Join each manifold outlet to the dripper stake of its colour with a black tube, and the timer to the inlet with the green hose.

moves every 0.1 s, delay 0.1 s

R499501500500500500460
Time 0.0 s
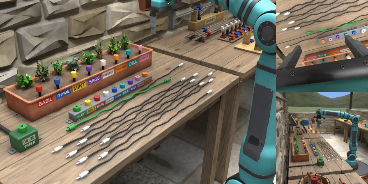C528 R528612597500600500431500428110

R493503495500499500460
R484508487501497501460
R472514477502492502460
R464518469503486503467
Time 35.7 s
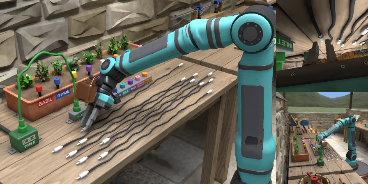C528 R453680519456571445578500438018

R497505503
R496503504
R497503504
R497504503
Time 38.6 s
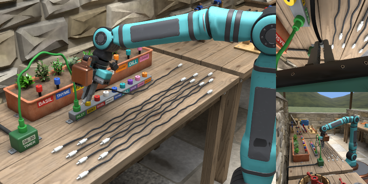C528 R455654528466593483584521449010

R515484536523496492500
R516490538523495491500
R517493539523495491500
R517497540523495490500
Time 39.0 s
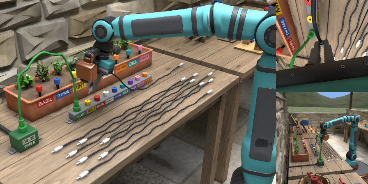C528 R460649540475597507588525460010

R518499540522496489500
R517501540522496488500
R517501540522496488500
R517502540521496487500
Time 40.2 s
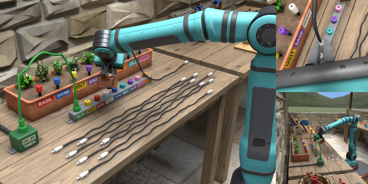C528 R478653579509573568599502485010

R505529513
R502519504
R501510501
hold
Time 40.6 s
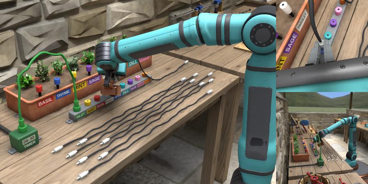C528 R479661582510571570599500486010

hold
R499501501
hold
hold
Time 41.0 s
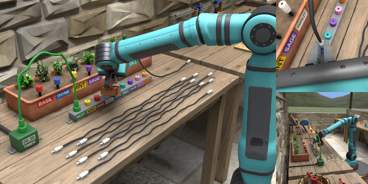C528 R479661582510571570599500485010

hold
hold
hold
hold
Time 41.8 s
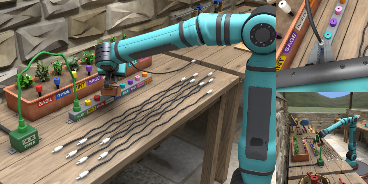C528 R479661582510571570599500485010

hold
hold
hold
hold
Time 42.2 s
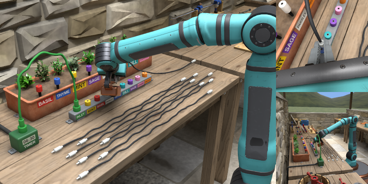C528 R479661582510571570599500485010

hold
hold
R497505500501500499500
R494508499
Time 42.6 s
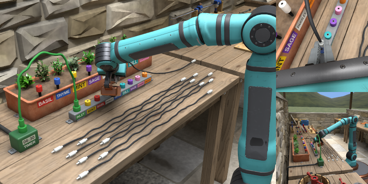C528 R479661582510571570599500486010

R492511499
R493510500501500500500
R496508500
R498506500
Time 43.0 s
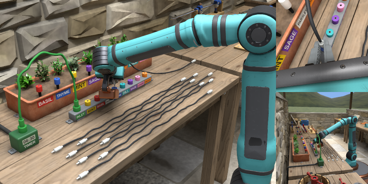C528 R477664581511570571599500485010

R500505501
R500506501
R500507501
R500509501499500500500
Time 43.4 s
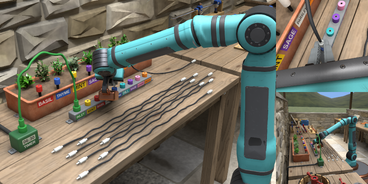C528 R477666581510569571599500485010

R500512502498500500500
R500517503497500500500
R500521504496500500500
R500524504495500500500
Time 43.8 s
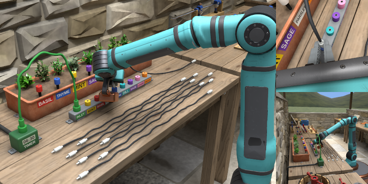C528 R477667582510570571599500486010

R500525505
R500524505495500500500
hold
R500521505
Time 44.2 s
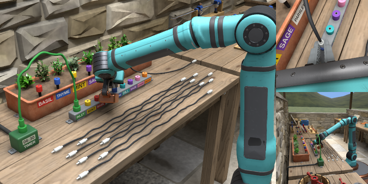C528 R477668581510570570599500486012

R500511503498500500500
R500502501500500499500
R500499500501500499500
R500498500
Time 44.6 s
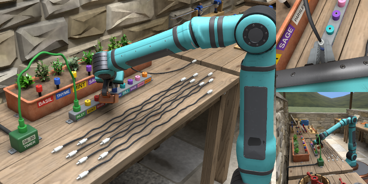C528 R477668581511570571599499485012

R500497500501500500500
hold
hold
R500497500501500500510
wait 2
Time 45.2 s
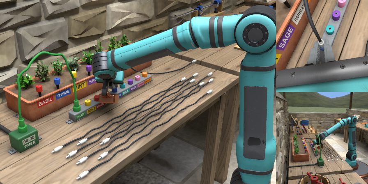C528 R477668581511570571599500485022

hold
R499501500
R498493491
R497482481
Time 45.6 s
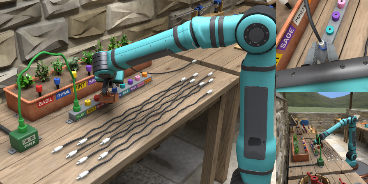C528 R477667581511569571599500485022

R495469468500502502500
R494462461500504504500
R494459458501508509500
R497458461502512513500
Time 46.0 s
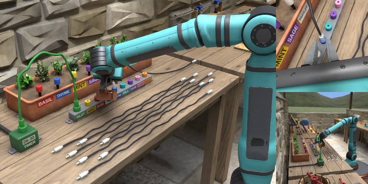C528 R475657570511569571598502483022

R503459468502516516500
R509460478502517517500
R519466494502517517500
R526472510503517517503
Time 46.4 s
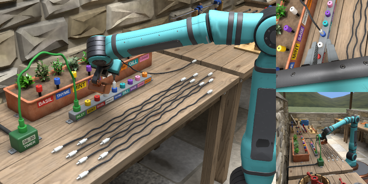C528 R476643559511569571592521466022

R531482524503517517500
R532489532503517518500
R531496536502517518500
R530498538502517518500
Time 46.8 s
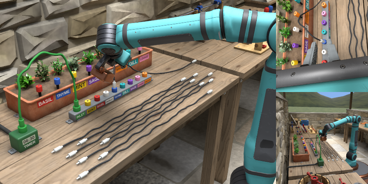C528 R487636567511569571577540450025

R530501538503517517500
R530501538503517517500
R530501538503517517500
R529501538503516517500
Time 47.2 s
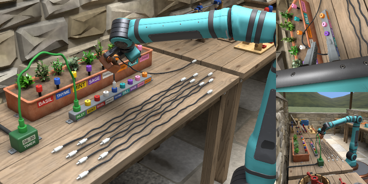C528 R497636579511570571555555438025

R529501538503516517500
R529501538503516517500
R529501538503517517500
R529501538503517517500
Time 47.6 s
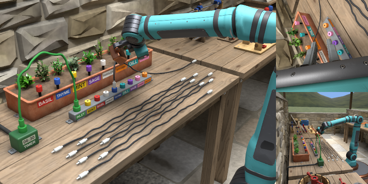C528 R507636592510570571530566431025

R529501538502517517500
R529501538502517517500
R529501538502518516500
R529502537502519516500
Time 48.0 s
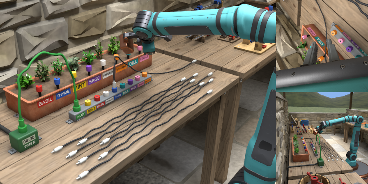C528 R517636605510570571501571430025

R529502537501519515500
R529501537501520515500
R528500538502520514500
R528501538502520514500
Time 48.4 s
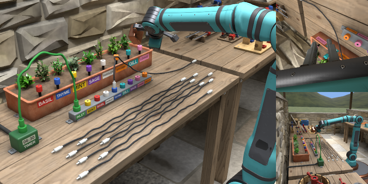C528 R527636618513571569472569433025

R528501538502519514500
R529501537502519514500
R528500537503520514500
R528501537503520514500
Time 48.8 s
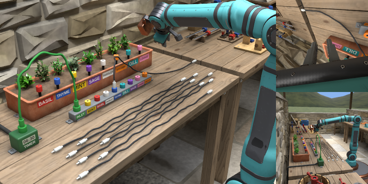C528 R537636630517573567446563444025

R528501538503520513500
R528501538503520513500
R528502538503520513500
R528502537503520513500
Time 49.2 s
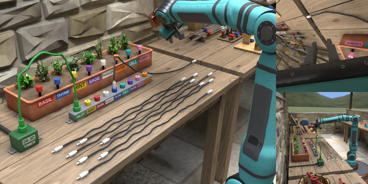C528 R547637643521574564425554462025

R528504537504520513500
R527505537504520513500
R527507537504520513500
R527508537504521512500
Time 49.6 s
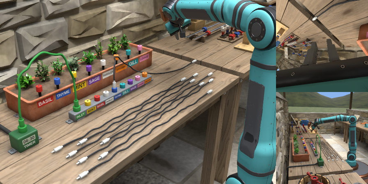C528 R557638656524575562411542483025

R527511537504521512500
R526513536505521512500
R526517535505520512500
R525520534506520512500
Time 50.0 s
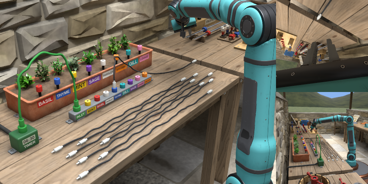C528 R566641668527576559404528508025

R524525533505521511500
R522529531506521511500
R520534528506521511500
R518539525506520511500
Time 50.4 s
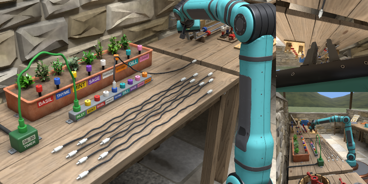C528 R575649679531576557406513533025

R514546520505516509500
R509550514504512507500
R504546507503507504500
R501537503
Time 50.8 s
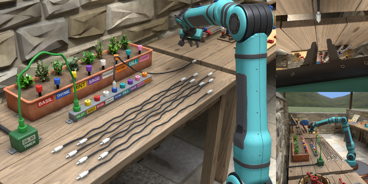C528 R580665686533577555413501550025

R499522501
R499511500
hold
hold
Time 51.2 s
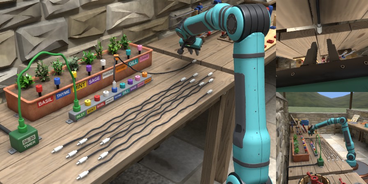C528 R580672686533576555414500552025

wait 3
R498500499
hold
hold
R499500500
hold
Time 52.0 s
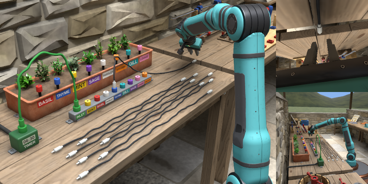C528 R580672686533576555414500551025

hold
R500504501501503499494
R500507501503507498500
R500510502504509497500
R500511501505510496500
R500511501505510496500
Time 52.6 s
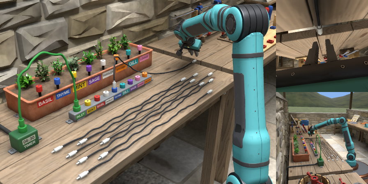C528 R580674687539574555418500558019

R500511501505509496500
R500514501503507497500
R500516500
R502514498
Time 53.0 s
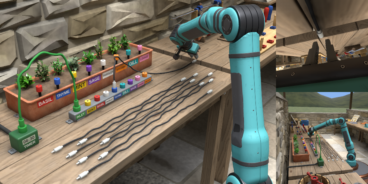C528 R581678687547570555424500565019

R503508496
R504504495
R504503495
R502504497
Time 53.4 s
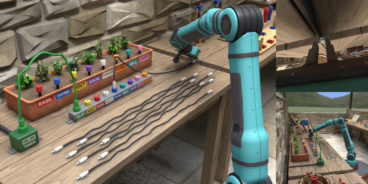C528 R582681686547569554425500566019

R501506499
R499506500
R499505500
hold
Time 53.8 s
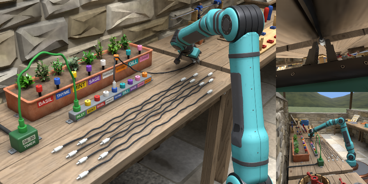C528 R583683685547569554425500566019

hold
R499500500500500500497
hold
hold
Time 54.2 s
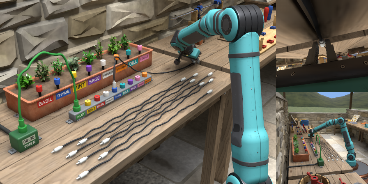C528 R583683685547569554425500566016

R499501500500500500484
hold
hold
hold
hold
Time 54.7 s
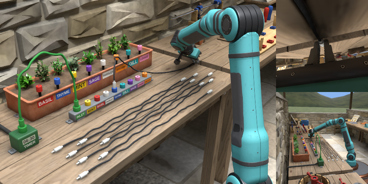C528 R583683685547570554425500566012

R498489499
R495477498
R487462492499500501500
R477456485496501503500
R466454477493503506500
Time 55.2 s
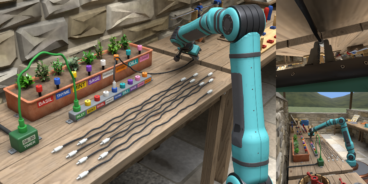C528 R581675684547570554425500566012

R459454472490504508500
R454457469489504510500
R452459468488504511500
R451460466488504512500
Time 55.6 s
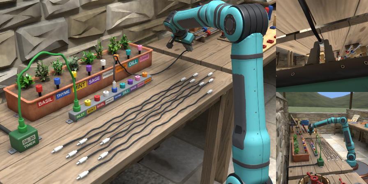C528 R567659674542579544428500569012

R450461466488504512500
R450462465488505512500
R449463465488505512500
R447466464488505512500
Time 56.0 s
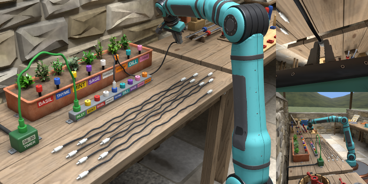C528 R551646663532590531431500573012

R445469463488504513500
R443474461489505513500
R442479460489505513500
R440484459489505513500
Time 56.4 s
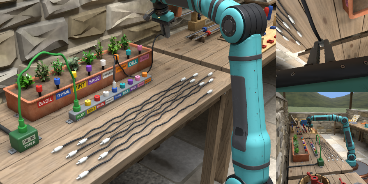C528 R533635650520596517435499576012

R439489458489505513500
R439494458489505514500
R438497458489505514500
R438500458489504514500
